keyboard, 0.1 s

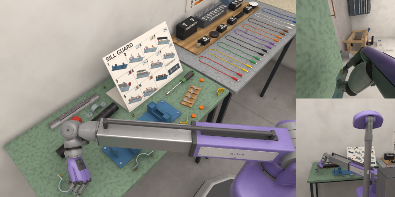R -286 868 309, -44 75 -50, 75 0 -66, 9, tips 16 26 122, 16 66 123, 7 33 70, -8 28 64, -17 31 56. Base. Camera 929, -2 75 66, 100 2 0

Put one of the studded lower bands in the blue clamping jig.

> x9 ring 0 1 -1 B -10 -12 0.0
